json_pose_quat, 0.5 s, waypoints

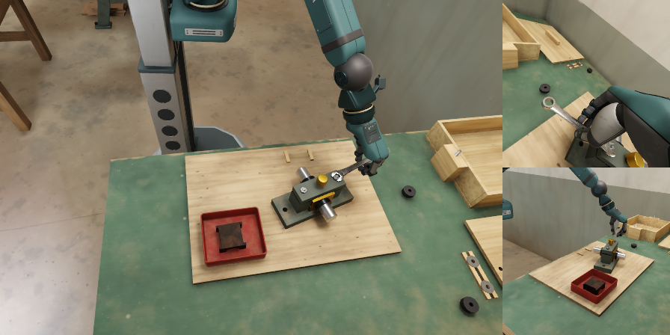R 460 -537 119, 11 12 -99, 39 -92 -7, 9, tips 14 31 124, 21 54 124, 4 55 124. Base. Camera 127 -971 725, 8 57 -82, 100 -4 7
{"arm": {"position": [0.460, -0.537, 0.119], "rotation": [0.046, -0.978, -0.196, -0.064], "gripper": 0.009, "thumb": [0.014, 0.031, 0.124], "index": [0.021, 0.054, 0.124], "middle": [0.004, 0.055, 0.124]}, "base": [0.000, 0.000, 0.000]}

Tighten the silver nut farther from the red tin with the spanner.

{"arm": {"position": [0.462, -0.545, 0.120], "rotation": [0.041, -0.978, -0.195, -0.065], "gripper": 0.000, "thumb": [0.018, 0.052, 0.117], "index": [0.021, 0.051, 0.123], "middle": [0.004, 0.048, 0.121]}}
